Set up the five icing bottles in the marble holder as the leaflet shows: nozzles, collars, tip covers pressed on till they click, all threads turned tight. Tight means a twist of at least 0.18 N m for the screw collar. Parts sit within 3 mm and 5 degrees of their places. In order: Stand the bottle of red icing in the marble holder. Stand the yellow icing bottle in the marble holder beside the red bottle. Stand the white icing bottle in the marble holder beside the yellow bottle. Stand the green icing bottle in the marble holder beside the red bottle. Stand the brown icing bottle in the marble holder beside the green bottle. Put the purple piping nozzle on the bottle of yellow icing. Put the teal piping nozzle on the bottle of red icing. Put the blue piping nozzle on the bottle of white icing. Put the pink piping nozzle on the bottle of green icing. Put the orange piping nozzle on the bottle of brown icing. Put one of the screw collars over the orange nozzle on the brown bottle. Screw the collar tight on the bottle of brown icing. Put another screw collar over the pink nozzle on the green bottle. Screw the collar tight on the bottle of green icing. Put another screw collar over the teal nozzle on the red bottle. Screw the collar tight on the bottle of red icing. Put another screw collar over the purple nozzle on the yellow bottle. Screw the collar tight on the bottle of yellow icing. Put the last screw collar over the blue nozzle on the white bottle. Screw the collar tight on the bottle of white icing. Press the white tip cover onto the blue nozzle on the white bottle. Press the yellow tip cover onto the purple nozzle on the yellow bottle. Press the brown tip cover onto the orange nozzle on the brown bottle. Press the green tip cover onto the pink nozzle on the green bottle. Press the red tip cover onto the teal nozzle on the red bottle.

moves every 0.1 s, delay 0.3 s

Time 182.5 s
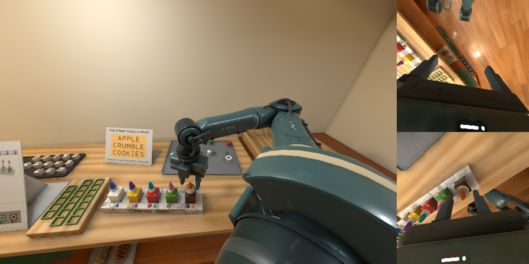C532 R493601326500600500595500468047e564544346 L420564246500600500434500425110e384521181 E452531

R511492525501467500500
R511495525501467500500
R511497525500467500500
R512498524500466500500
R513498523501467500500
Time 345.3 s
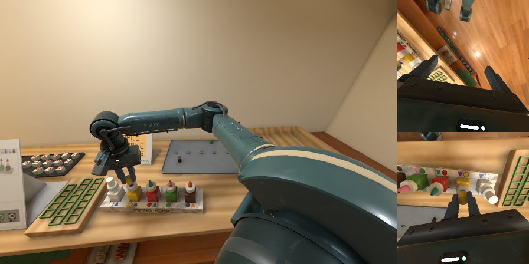C532 R440598326500600501405500469020e511548348 L420562246500600500434500425110e385521182 E452531

R500504500
R500504500
R500505500
R500506500
R500507500
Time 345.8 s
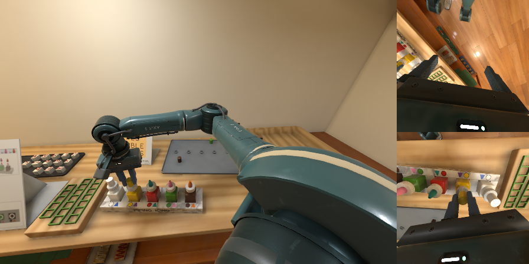C532 R440601326500600501405500469020e511549348 L420562246500600500434500425110e385521182 E452531

R500505500
R500503500
R500500500
R500498500
R500496500
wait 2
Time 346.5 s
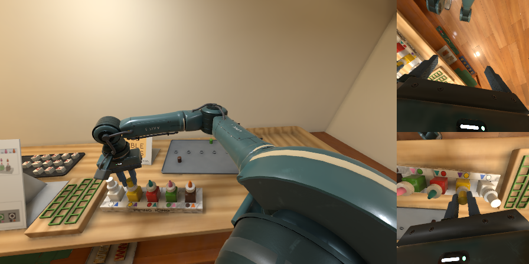C532 R440602326500600501405500469020e511549348 L420562246500600500434500425110e385521182 E452531

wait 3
R500501500
R500502500
R500502500
R500501500500501499512
Re500496500
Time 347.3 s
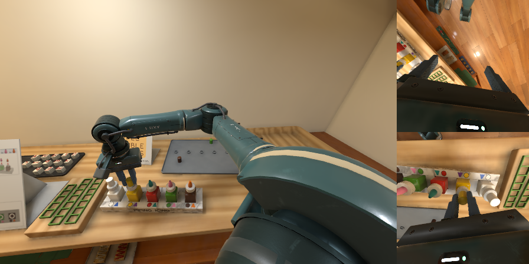C532 R440601326500600501405500469020e511549348 L420562246500600500434500425110e385521182 E452531

R500500500500500500500
hold
hold
hold
hold
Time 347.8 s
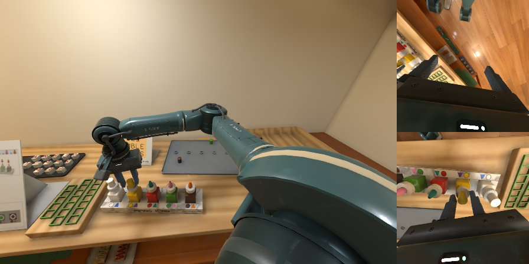C532 R440603326501600501405501470032e511549348 L420563246500600500434500425110e384521182 E452531

R500489500500500500503
R501479501
R505477508
R511481517501501500500
R518485529501502500500
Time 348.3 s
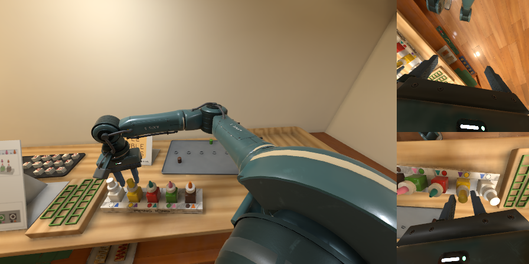C532 R440600326500600501405501470035e511549348 L420563246500600500434500425110e384521181 E452531

R524488537502502501500
R526492541502502501500
R525496540502502500500
R521502534502502500500
R518508529502502500500
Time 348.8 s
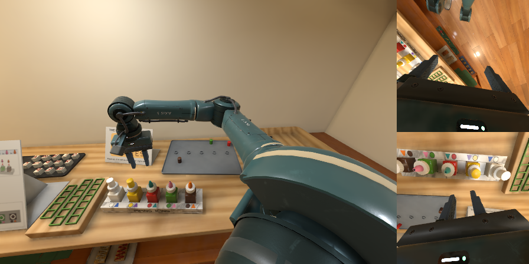C532 R447592338500600503404501472035e520544351 L420563246500600500434500425110e385521181 E452531

R517512527
R518513528502501500500
R521512534502502501500
R525512540502503501497
R527518542503503500500
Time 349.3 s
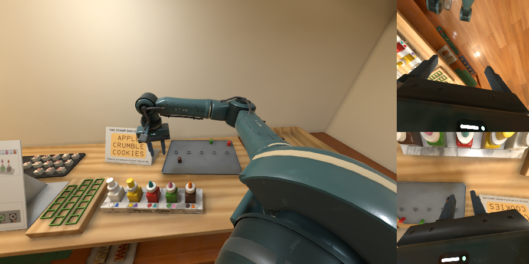C532 R459594357499600505403501475035e533545352 L420563246500600500434500425110e384521181 E452531

R525525540503502500503
R519532531
R513534520501501500500
R507531510
R503523504e500502500
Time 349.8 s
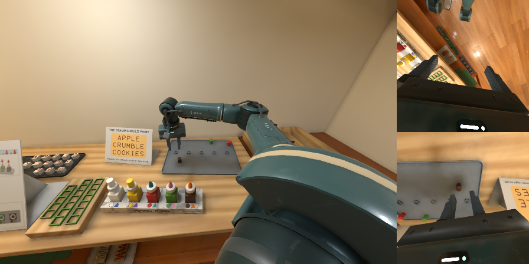C532 R471603376499600509402501479032e543549351 L420563246500600500434500425110e384521181 E452531

R500512501
hold
hold
hold
R500507500
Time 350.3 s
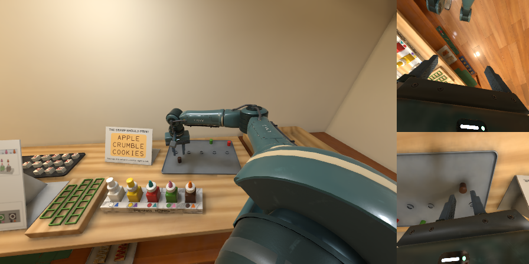C532 R475616381499599510402501479035e545551351 L420563246500600500434500425110e385521181 E452531

R500514500
R500520500501500501500
R500521500
R500518500
R499512500
R500507500
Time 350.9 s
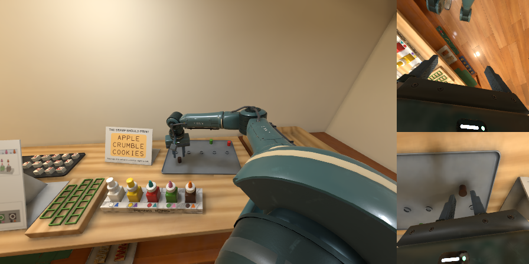C532 R475621381499599511402501479035e544553351 L420563246500600500434500425110e385521181 E452531

R500504500
hold
hold
hold
R500500500500500500465
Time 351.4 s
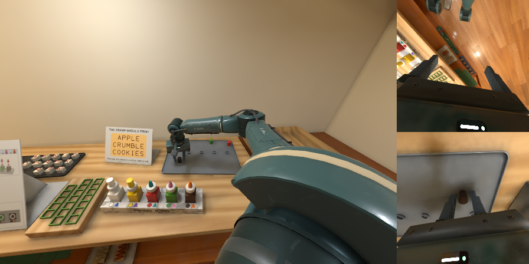C532 R475627381498599511402501479035e544555351 L420563246500600500434500425110e385521182 E452531

hold
hold
hold
hold
hold
hold
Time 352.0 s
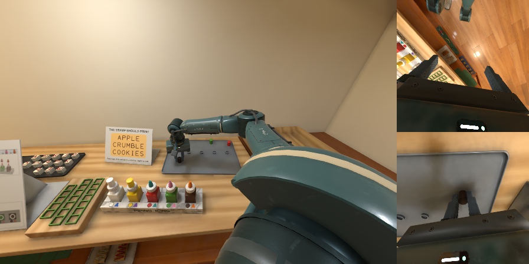C532 R475627382498599511402501479021e544555351 L420563246500600500434500425110e385521181 E452531

hold
R501487500
R501473498500501500500
R503461492500502500500
R505455485499503499500
R508453476499505499500
R511458467500507500500
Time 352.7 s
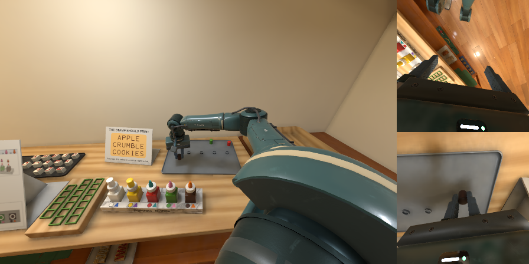C532 R475620381498599511402500480020e545553351 L420563246500600500434500425110e384521181 E452531

R513468460500509500500
R514478458499509499500
R512486463499508499500
R509489471499507500500
R506482481
